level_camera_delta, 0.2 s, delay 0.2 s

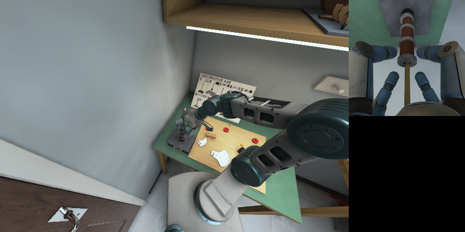R 56 563 402, -40 88 26, -91 -33 -26, 54, tips 0 -37 157, 36 0 157, 0 36 157, -35 0 157. Base. Camera 772, 0 77 64, 100 0 0

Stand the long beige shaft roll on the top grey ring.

R522472486499500500502t500497500i503500500m500503500r496500500 B500500500
